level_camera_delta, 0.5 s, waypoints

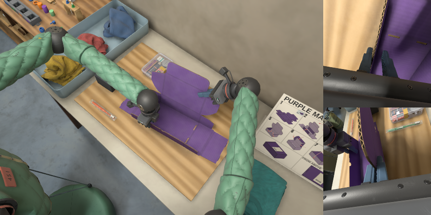R 159 894 556, -72 62 29, 52 22 82, 2. L -69 1039 486, 0 100 0, 53 1 84, 22. Base. Camera 1108, -1 88 48, 100 1 0

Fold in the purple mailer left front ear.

R497506499499499500498 L408463510500500500493 B500500499
